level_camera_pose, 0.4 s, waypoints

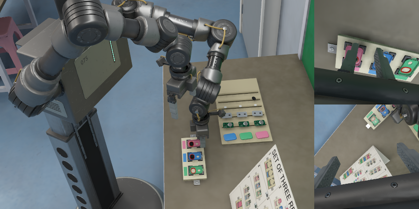R -15 928 994, 0 100 0, 52 0 85, 110. L 44 1297 1155, 0 100 -1, 2 -1 -100, 31. Camera 1349, -7 68 73, 99 11 0
R496732499500600500552500585110 L511824539500600499502499400031

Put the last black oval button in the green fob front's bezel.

L540824569500600500507500400031
